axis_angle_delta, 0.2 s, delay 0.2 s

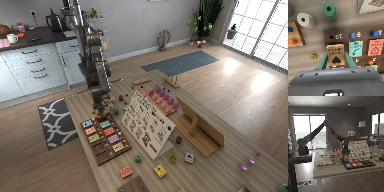R 635 -178 82, 0 0 -100, 100 -2 0, 53. Base. Camera 1558 -399 1042, -63 43 -65, 54 84 3

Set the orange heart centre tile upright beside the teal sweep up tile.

position: 0.1 -0.2 -2.2; rotation: -0.41 -0.90 -0.13 0.4; gripper: 4.2
base: 0.0 0.0 0.0
